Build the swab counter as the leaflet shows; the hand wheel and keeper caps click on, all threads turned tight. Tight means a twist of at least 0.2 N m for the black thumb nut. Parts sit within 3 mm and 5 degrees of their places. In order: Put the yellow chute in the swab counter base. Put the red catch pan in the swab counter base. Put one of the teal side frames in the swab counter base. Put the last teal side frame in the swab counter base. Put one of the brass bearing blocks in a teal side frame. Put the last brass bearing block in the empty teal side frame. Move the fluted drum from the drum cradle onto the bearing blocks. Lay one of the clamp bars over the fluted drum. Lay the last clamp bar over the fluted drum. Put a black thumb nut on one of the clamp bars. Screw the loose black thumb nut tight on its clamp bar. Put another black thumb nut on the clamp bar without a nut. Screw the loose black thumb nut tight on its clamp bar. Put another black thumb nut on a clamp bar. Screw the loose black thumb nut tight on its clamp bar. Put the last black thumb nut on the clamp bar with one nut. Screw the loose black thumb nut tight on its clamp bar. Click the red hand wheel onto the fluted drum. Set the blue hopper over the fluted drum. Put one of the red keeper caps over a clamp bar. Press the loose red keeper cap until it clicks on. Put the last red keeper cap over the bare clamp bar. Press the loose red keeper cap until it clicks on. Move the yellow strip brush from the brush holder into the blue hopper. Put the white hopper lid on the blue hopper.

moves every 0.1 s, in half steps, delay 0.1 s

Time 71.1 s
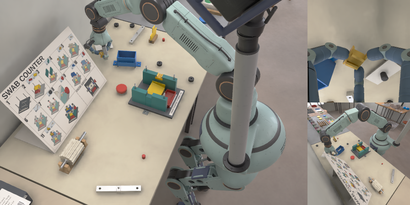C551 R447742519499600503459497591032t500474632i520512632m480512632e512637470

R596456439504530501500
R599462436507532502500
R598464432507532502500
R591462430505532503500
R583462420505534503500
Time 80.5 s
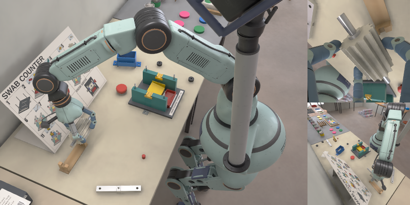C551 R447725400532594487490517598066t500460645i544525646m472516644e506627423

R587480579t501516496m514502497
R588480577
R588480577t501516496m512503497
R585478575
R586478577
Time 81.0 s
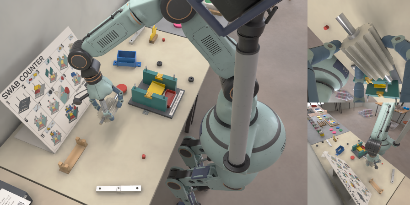C551 R471720421532594487490517598066t500460645i545524646m473517645e525610432

R584480578t501516496m510503498
R584480582
R580482585t501516496m510504498
R579488588
R574498585
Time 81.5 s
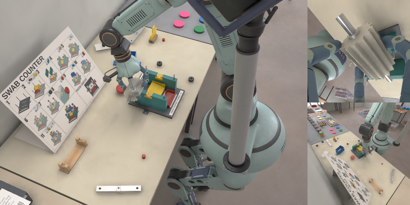C551 R494715443531594487490517598066t500460645i545524646m473517645e542602437

R568510581
R554530569
R540546552502500499500t501515496i469476490m510505498
R523550531
R509544514
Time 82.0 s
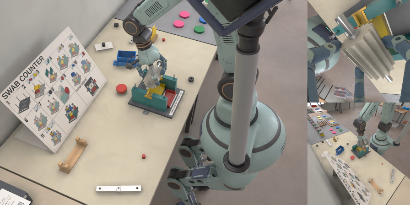C551 R509723461532594486490517598067t500460645i546524646m473518645e543602442

R502526506
hold
hold
hold
R499498496510508497500
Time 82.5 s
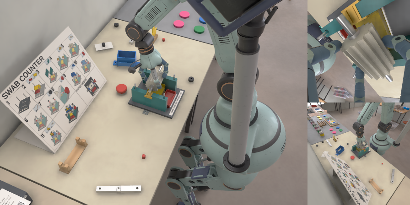C551 R510727462532594487490517598067t500460645i546524646m473518645e541603443

R499498492515516493500
R499498492511512494500t501515496i469475489m510506497
hold
hold
R496492499495504504500
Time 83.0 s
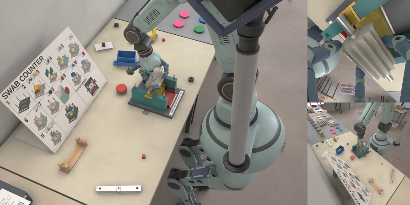C551 R510727461534593492498510600067t500460645i547523646m474519645e540603442

R491486499489508506500t501515496m508504498
R494488500
hold
hold
hold
R505506503504498499500
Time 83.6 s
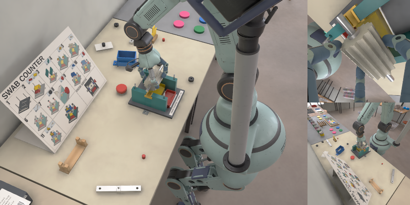C551 R508726460532594486501515599067t500460645i547523646m474519645e541603442

R512512505508498498500
R509510503506498498500
hold
hold
hold
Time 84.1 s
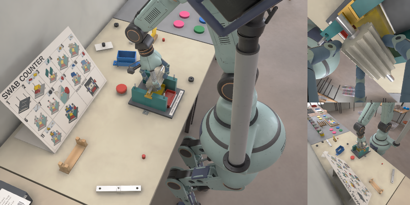C551 R510728461533594489500511599067t500460645i547523646m474519645e540603442

R500500500
R500506500
R500510500
R500510500
R500508500
R500508500
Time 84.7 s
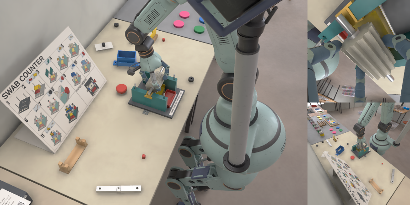C551 R510730461533594489500511599067t500460645i547523646m474519645e539604443

R500506500
R501504502
R500504500
Rt501515496i468477489m508504499
R499502498
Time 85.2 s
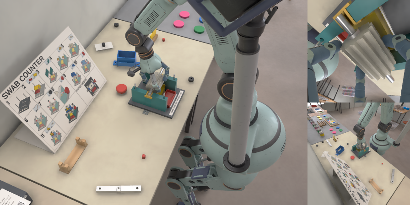C551 R510732461533594490500511599067t500460645i547523646m474519644e538605444

R500504500500500500500
R501504502
R500506500
R500508500
R501498502500500500500
hold
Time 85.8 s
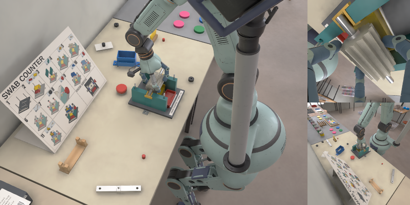C551 R510732461533594491500510600067t500460645i546524646m473519645e538605444

hold
hold
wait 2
R502486499
R502472499
R500478500
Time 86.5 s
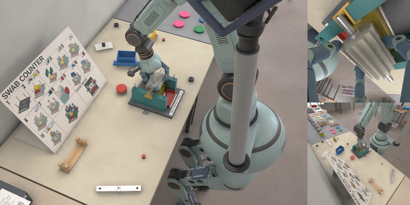C551 R510730461533594490500510599067t500460645i546524646m473519645e540604443

hold
hold
hold
hold
R497500499500498500500
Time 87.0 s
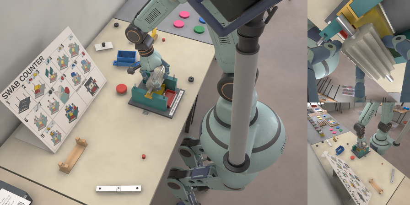C551 R510728461533594490500510599067t500460645i546524646m473519645e540604442

R496504495501496497500
R497508497
R499508498
R500508500
R500508500
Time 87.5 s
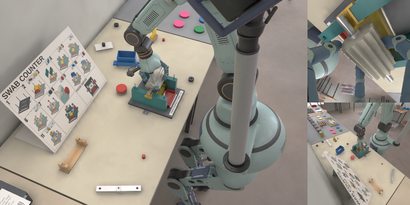C551 R510730461535593491499510599067t500460645i546524646m473519645e538605443

R501506502
R501504502
R499502498
R499500496
R500502500
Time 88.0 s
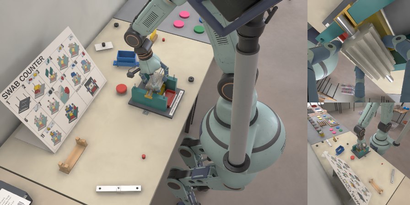C551 R510732461535593491499510600067t500460645i546524646m473519645e537605443

hold
R501504502t501514497i469477490
R500506500
R500498500
R501498502
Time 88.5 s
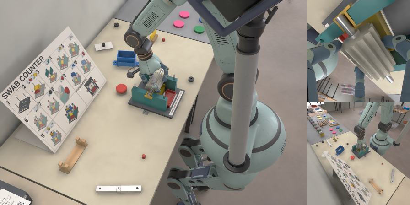C551 R510732461534593492499510600067t500460646i546524646m473519645e537605443

hold
hold
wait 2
R500484500
R500472500
R502478499
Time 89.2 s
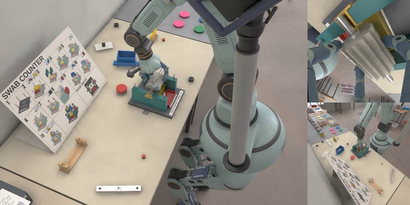C551 R510730461535593491498510600067t500460646i546524646m473519645e539604443

R500490500
hold
hold
hold
R502504499
